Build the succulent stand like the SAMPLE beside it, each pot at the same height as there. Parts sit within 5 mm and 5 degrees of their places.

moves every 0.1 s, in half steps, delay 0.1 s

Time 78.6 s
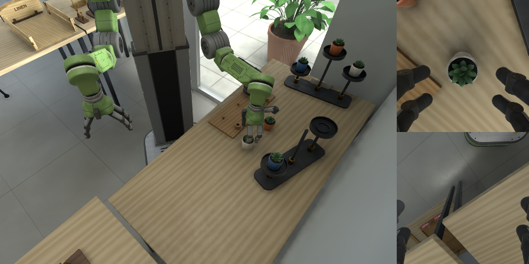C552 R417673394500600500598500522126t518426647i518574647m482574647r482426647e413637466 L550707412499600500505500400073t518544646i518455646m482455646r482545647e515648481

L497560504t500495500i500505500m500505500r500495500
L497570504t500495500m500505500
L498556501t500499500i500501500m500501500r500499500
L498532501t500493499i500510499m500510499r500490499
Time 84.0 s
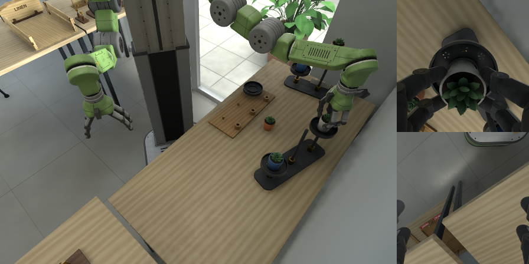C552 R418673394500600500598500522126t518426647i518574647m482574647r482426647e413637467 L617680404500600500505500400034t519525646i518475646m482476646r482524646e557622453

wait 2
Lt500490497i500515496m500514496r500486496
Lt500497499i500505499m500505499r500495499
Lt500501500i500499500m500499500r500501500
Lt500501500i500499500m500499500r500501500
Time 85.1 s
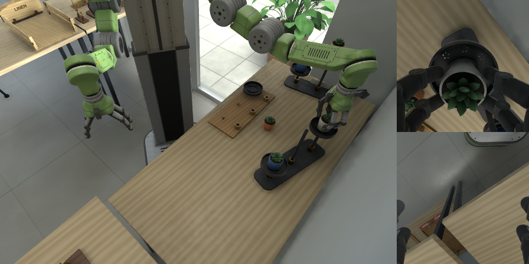C552 R418673394500600500598500522126t518426647i518574647m482574647r482426647e413637467 L617680404500600500505500400046t519531646i518469647m482470646r482530647e557622453

L496460502t500517500i500483500m500482500r500518500
L497450504t500517500i500483500m500481500r500517500
L496450506t500517500i500482500m500482500r500518500
L491456518t500514500i500485500m500485500r500515500
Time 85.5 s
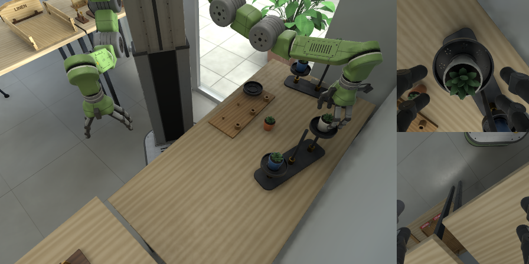C552 R418673394500600500598500522126t518426647i518574647m482574647r482426647e413637467 L617673404500600500505500400087t519552647i518449647m482449647r482551647e557620453

L484466535
L476474556
L472476574
L469482591
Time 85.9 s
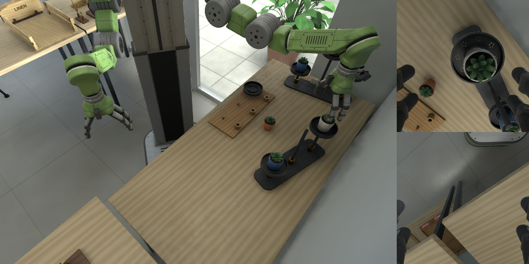C552 R418673394500600500598500522126t518426647i518574647m482574647r482426647e413637467 L613666412500600500505500400110t519563647i518437647m482437647r482563647e555620457

L468492603
L469506609
L472520607
L474536602
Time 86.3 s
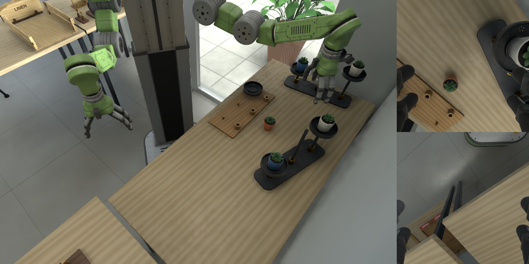C552 R418673395500600500598500522126t518426647i518574647m482574647r482426647e413637467 L607665433501600499505499400110t519563647i518437647m482437647r482563647e545624470

L473548596
L468560589
L464564585
L459566580
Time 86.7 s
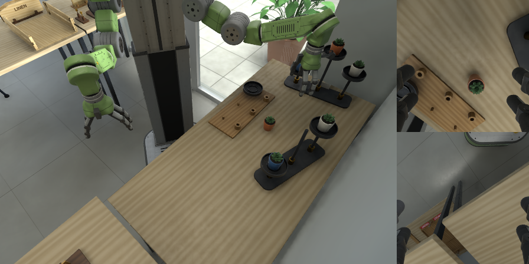C552 R418673394500600500598500522126t518426647i518574647m482574647r482426647e413637466 L602676452500600500505500400110t519563647i518437647m482437647r482563647e535631482

L453566577
L447566573
L444564572
L440560572
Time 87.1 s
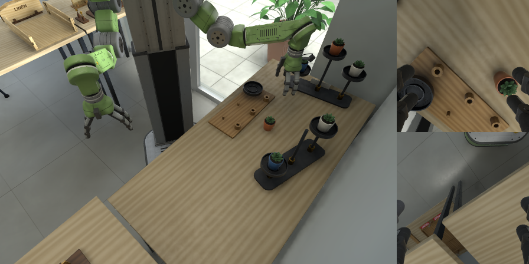C552 R418673394500600500598500522126t518426647i518574647m482574647r482426647e413637466 L592690468500600500505500400110t519563647i518437647m482437647r482563647e521639489

L438558573
L435554572
L434552570
L438546564
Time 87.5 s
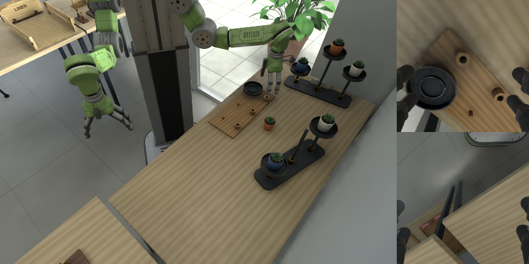C552 R418673394500600500598500522126t518426647i518574647m482574647r482426647e413637466 L579702483500600500505500400110t519563647i518437647m482437647r482563647e505643494

L443538557
L454530547
L465524537
L481512520
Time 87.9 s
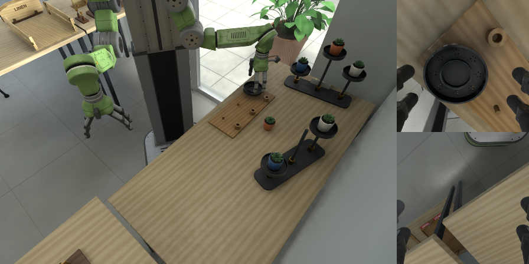C552 R417673394500600500598500522126t518426647i518574647m482574647r482426647e413637466 L568709494500600500505500400110t519563647i518437647m482437647r482563647e492643493

L493504508
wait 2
L500500500
hold
L500512500
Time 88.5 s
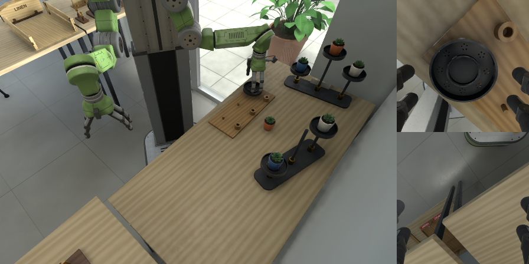C552 R417673394500600500598500522126t518426647i518574647m482574647r482426647e413637466 L567711496500600500505500400110t519563647i518437647m482437647r482563647e490643492

L500532500
L501546502
L501546502
L500534500
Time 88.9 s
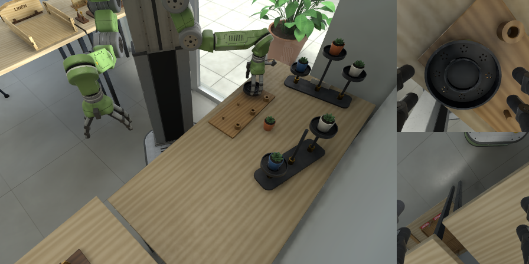C552 R417673394500600500598500522126t518426647i518574647m482574647r482426647e413637466 L567716496500600500505500400110t519563647i518437647m482437647r482563647e491644492

hold
hold
hold
hold
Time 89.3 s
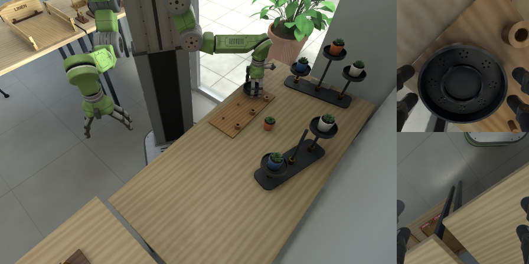C552 R417673394500600500598500522126t518426647i518574647m482574647r482426647e413637466 L567721495500600500505500400110t519563647i518437647m482437647r482563647e491645492

Lt500493500i500504500m500505500r500496500
L501500502t500488500i500510500m500511500r500490500
Lt500488500i500511500m500512500r500489500
Li500511500m500512500r500489500
Lt500504501i500504500m500505500r500489500
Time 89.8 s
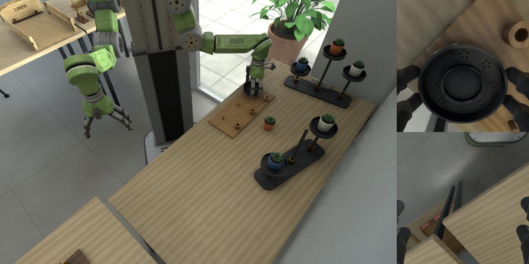C552 R417673394500600500598500522126t518426647i518574647m482574647r482426647e413637466 L567721495500600500505500400092t519553647i518445647m482446647r482555647e491645492

Lt499501501i500508500m500508500r500493500
Lt499492501i500518500m500518500r500484500
Lt500484500i500528498m500528498r500473498
hold
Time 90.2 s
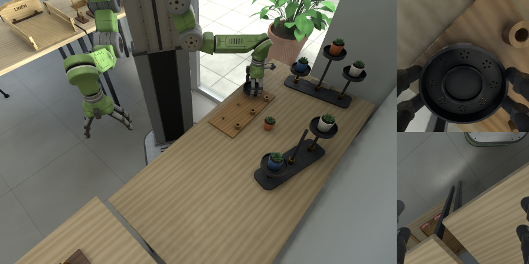C552 R417673394500600500598500522126t518426647i518574647m482574647r482426647e413637466 L567721496500600500505500400089t518554647i518449647m482450647r482552647e491645492

Li500525498m500525498r500472498
L500490500
L500474500
L502462499
L503460496
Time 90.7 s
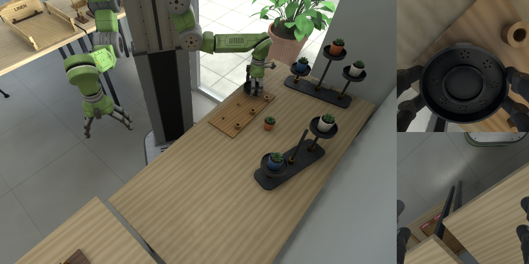C552 R418673394500600500598500522126t518426647i518574647m482574647r482426647e413637466 L567719495500600500505500400087t519553647i518450647m482451647r482552647e491645492

L512466488
L525472474
L542472459
L555468444
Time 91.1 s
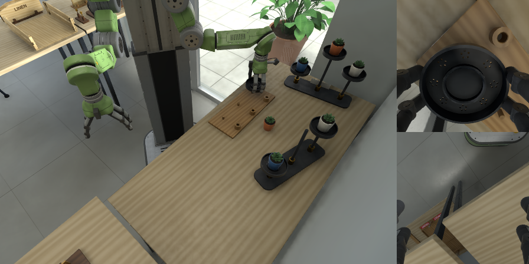C552 R417673394500600500598500522126t518426647i518574647m482574647r482426647e413637466 L569711493500600500505500400087t519553647i518450647m482451647r482552647e493644493

L565464432
L567462423
L562458414
L553456407
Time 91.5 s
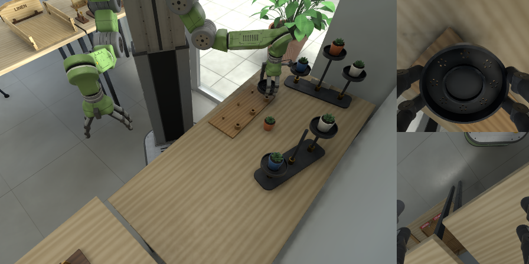C552 R418673394500600500598500522126t518426647i518574647m482574647r482426647e413637466 L582705479500600501505501400087t519553647i518450647m482451647r482552647e507644494

L538452405
L521448403
L505444402
L491440404
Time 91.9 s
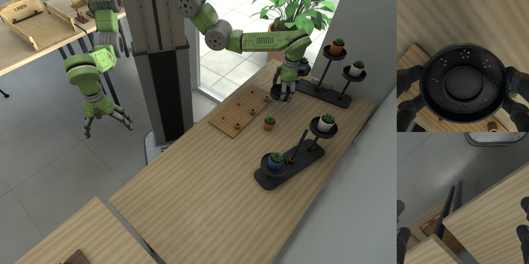C552 R418673394500600500598500522126t518426647i518574647m482574647r482426647e413637466 L591695459500600501505501400087t519553647i518450647m482451647r482552647e520642488

L484436408
L485432410
L487428410
L489428410
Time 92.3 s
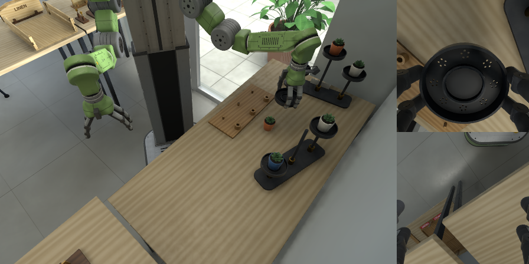C552 R418673394500600500598500522126t518426647i518574647m482574647r482426647e413637466 L589682438500600501505501400087t519553647i518450647m482451647r482552647e527637481

L493430414
Re500502500 L497434421e530448452
L500442436
L501454448
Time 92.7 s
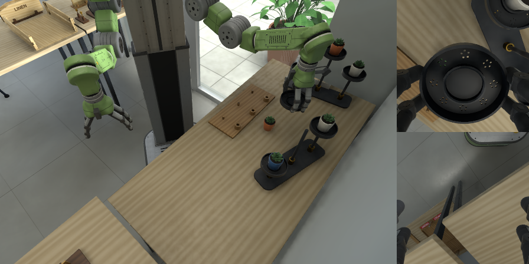C552 R418673394500600500598500522126t518426647i518574647m482574647r482426647e413637466 L587668420500600501505501400087t519553647i518450647m482451647r482552647e533627470

L502470468
hold
L500496500
hold
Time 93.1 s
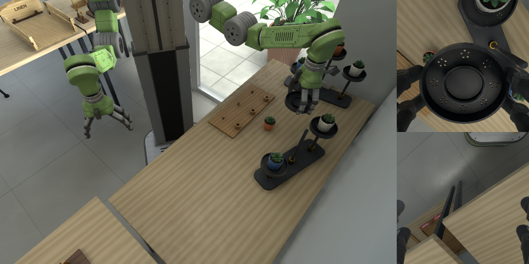C552 R418673394500600500598500522126t518426647i518574647m482574647r482426647e413637466 L588662412500600501505501400087t519553647i518450647m482451647r482552647e537622465

hold
hold
Re499502498 L502498472e511490481
L508498443e523486460
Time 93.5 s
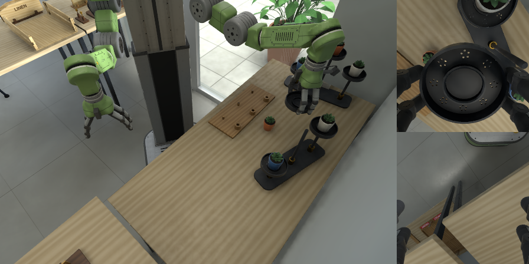C552 R418673394500600500598500522126t518426647i518574647m482574647r482426647e413637466 L588662412500600500505500400087t519553647i518450647m482451647r482552647e537622465

L511498423e530484443
L513500418e531484440
L511502428497500499500
L508502447i501524499m501525498r501472499
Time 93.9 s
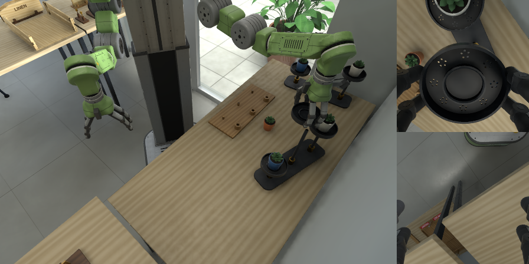C552 R418673394500600500598500522126t518426647i518574647m482574647r482426647e413637466 L591662396499600501505501400087t519553647i518450647m482451647r482552647e542619454

L502504468i501524499m501524498r501472499
L501504484t499486500i501525498m501525497r501472498
L499510494i501525498m501525498r501472498
L500514500i501525498m501524498r501472498
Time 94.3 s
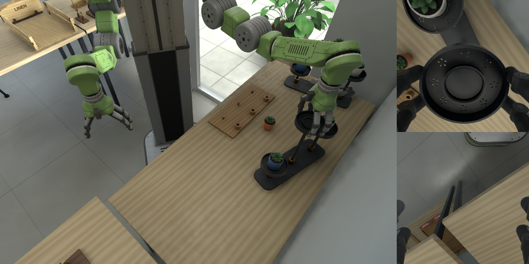C552 R418673394500600500598500522126t518426647i518574647m482574647r482426647e413637466 L592664389500600500505500400087t519553647i518450647m482451647r482552647e545618449

L498520501i501524498m501524498r501472498
L498524501i501524498m501524498r501472498
L496524502i501524499m501524498r501472498
L497522504i501524499m501524498r501472498
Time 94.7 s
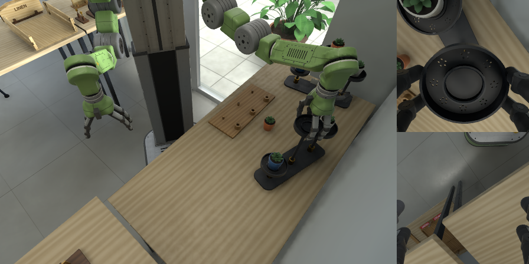C552 R418673394500600500598500522126t518426647i518574647m482574647r482426647e413637466 L592669389500600500505500400087t519553647i518450647m482451647r482552647e545620449

L497512504i501524498m501524498r501472498
L497504504i501524498m501524498r501472498
Li501525498m501524498r501472498
Li501524499m501524498r501472498
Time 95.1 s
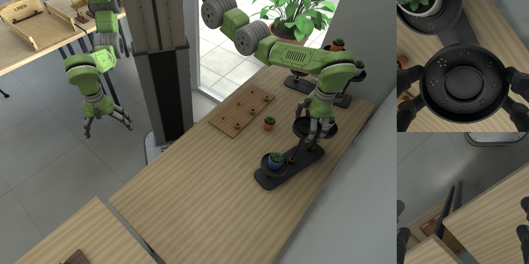C552 R418673394500600500598500522126t518426647i518574647m482574647r482426647e413637466 L592671389500600500505500400087t519553647i518450647m482451647r482552647e544622449

Lt499490501i501518500m501518499r501479500
Lt500496500i500506500m500506500r500493500
L499498503t500501500i500499500m500499500r500501500
L499498503t500501500i500499500m500499500r500501500
Lt500502500i500499500m500499500r500501500
Lt500502500i500498500m500498500r500502500
Lt500505500i500494500m500493500r500505500
Lt500509499i500489500m500487500r500512500
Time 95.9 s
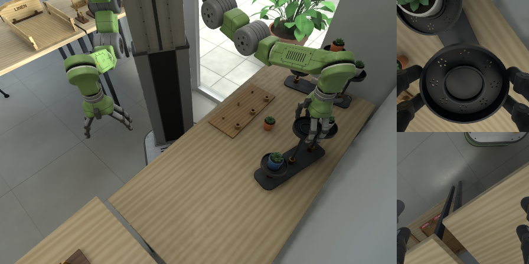C552 R418673394500600500598500522126t518426647i518574647m482574647r482426647e413637466 L592671389500600500505500400093t519556647i518447647m482449647r482555647e544622449

L498494501t500507499m500490500r500509500
L498480501t500503500i500495500r500504500
L499464503
L498456514
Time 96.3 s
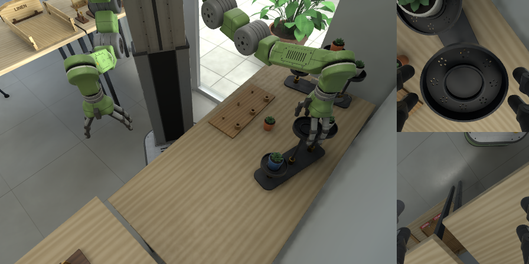C552 R418673394500600500598500522126t518426647i518574647m482574647r482426647e413637466 L592670389500600500505500400111t519564647i518437647m482437647r482564647e545621449

L498454528
L498462550
L498472572
L494488592
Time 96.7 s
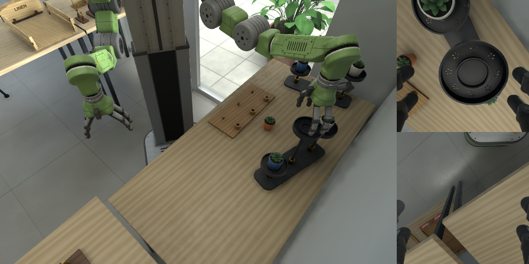C552 R418673394500600500598500522126t518426647i518574647m482574647r482426647e413637466 L592661394500600499505499400111t519564647i518437647m482437647r482564647e544618452

L489500604
L479518606e456514573
L469532600e449520572
L460550586e445532565
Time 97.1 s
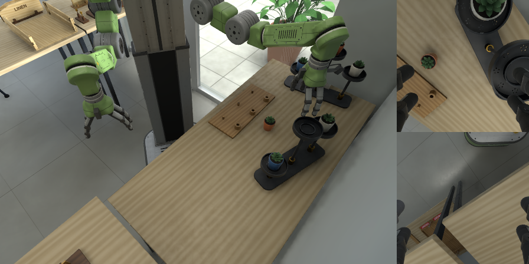C552 R418673394500600500598500522126t518426647i518574647m482574647r482426647e413637466 L590661414500600499505499400111t519564647i518437647m482437647r482564647e537621467

L457568572
L458584554
L462594541
L471600532
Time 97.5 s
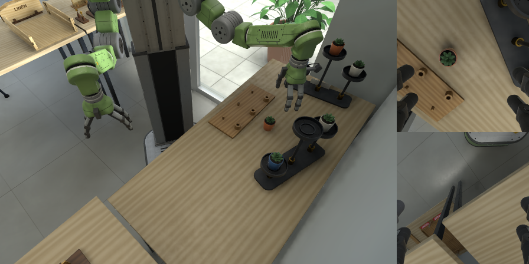C552 R417673394500600500598500522126t518426647i518574647m482574647r482426647e413637466 L582674429500600499505499400111t519564647i518437647m482437647r482564647e525629479

L481602529
L490596525
L496584524
L501568520
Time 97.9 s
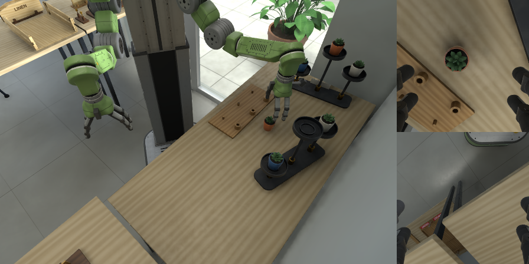C552 R418673394500600500598500522126t518426647i518574647m482574647r482426647e413637466 L577695435500600500505500400111t519564647i518437647m482437647r482564647e519639485

L502550517
L501526511
L501508506
hold
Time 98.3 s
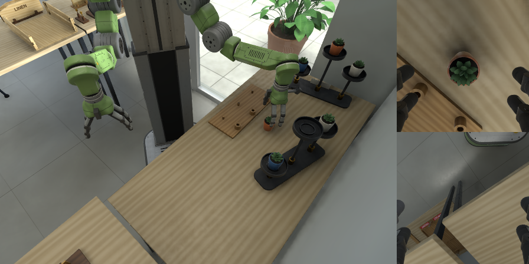C552 R418673394500600500598500522126t518426647i518574647m482574647r482426647e413637466 L578707438500600500505500400111t519564647i518437647m482437647r482564647e518643486

hold
L498498501
hold
L498516501t499494500i500505500m500505500r500496500
L497546499t499489500i500510500m500511500r500490500
L497564499t500489500i500511500m500512500r500489500
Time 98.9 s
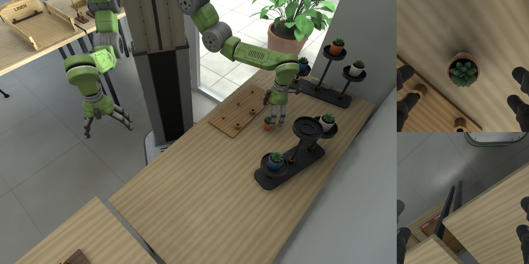C552 R418673394500600500598500522126t518426647i518574647m482574647r482426647e413637466 L578708438500600500505500400109t519562647i518438647m482438647r482563647e518643486

L497562499t500492500i500511500m500511500r500489500
L498544501i500511500m500512500r500489500
L499520503t500496500i500511500m500512500r500489500
Lt500495500i500509500m500505500r500490500
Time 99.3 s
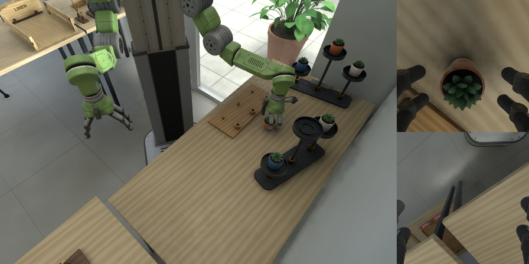C552 R418673394500600500598500522126t518426647i518574647m482574647r482426647e413637466 L578720438500600500505500400083t518551647i518451647m482452647r482549647e518646486

Lt500493500i500505500m500505500r500496500
Lt500492500i500503500r500496500
Lt500500499i500506499m500506499r500494499
Lt500492499i500518497m500518497r500481497
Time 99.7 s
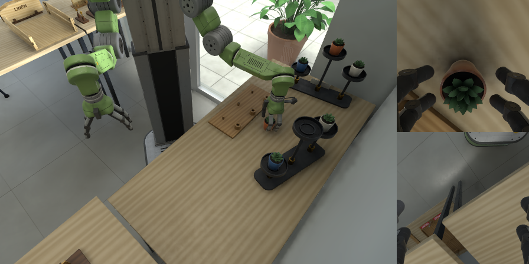C552 R417673394500600500598500522126t518426647i518574647m482574647r482426647e413637466 L578721438500600500505500400068t518543647i518460647m482460647r482541647e518646486

L498500501t500497500i500503500m500503500r500498500
Lt500491500i500503501m500504501r500497501
Lt500489500i500504501m500505501r500496501
Lt500488500i500512500m500511500r500488500
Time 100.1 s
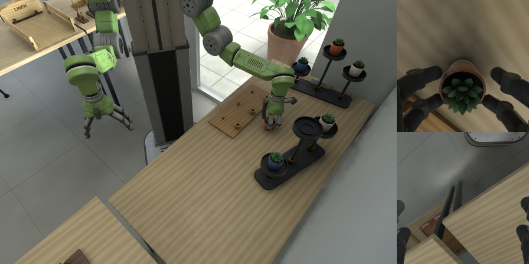C552 R418673394500600500598500522126t518426647i518574647m482574647r482426647e413637466 L578721438500600500505500400054t518538647i518468646m482468646r482533647e518646486

Lt500488500i500512500m500512500r500488500
Lt500488500i500499500m500510500r500495500
Lt500496499i500506498m500506498r500493498
Lt500492497i500516495m500514495r500486495
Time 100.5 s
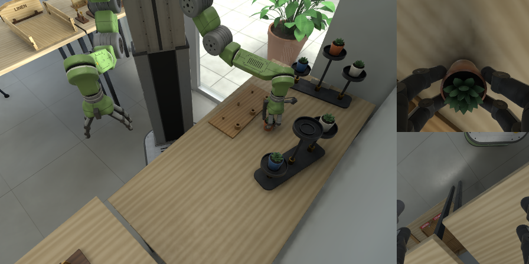C552 R417673394500600500598500522126t518426647i518574647m482574647r482426647e413637466 L578721438500600500505500400037t519527648i518473648m482475648r482526648e518646486

Lt500488494i500524491m500521491r500480492
Lt500487495i500522492
L501492502i500521493m500519493
L500474500i500520494m500518494
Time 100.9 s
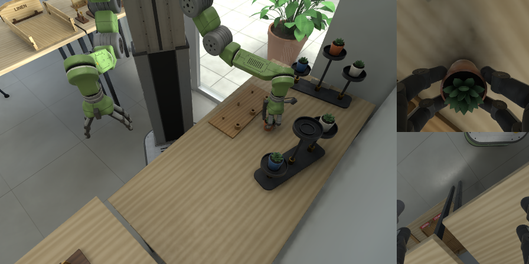C552 R418673394500600500598500522126t518426647i518574647m482574647r482426647e413637466 L578721438500600500505500400035t519526646i518475646m482477646r482524646e518646486

L501456497
L504438489
L506426479
L507410470
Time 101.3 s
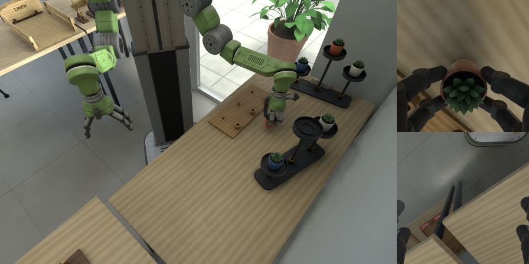C552 R418673394500600500598500522126t518426647i518574647m482574647r482426647e413637466 L578713437500600500505500400036t519526646i518475646m482477646r482524646e518645486

L509400464
L507392463
L504390462
L502390463
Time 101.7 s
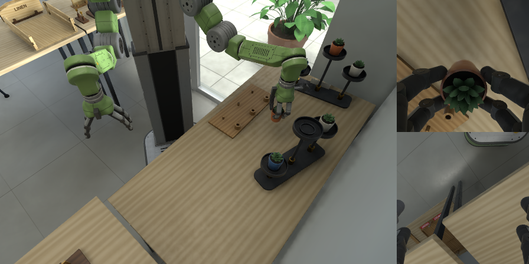C552 R418673394500600500598500522126t518426647i518574647m482574647r482426647e413637466 L580693430500600500505499400036t519526646i518475646m482477646r482524646e522639481

L505392460
L507394454
L509400446
L513408436
